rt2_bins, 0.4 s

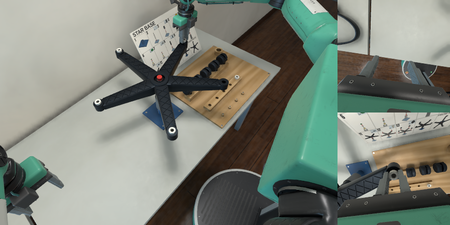R 637 -390 256, 2 2 -100, -23 -97 -3, 22. L 576 420 338, 0 -1 -100, -20 -98 0, 72. Base. Camera 243 350 843, 32 -47 -82, -85 -52 -3

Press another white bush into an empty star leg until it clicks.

0 128 124 106 139 129 128 254 128 128 128 128 128 128 89 128 128 128
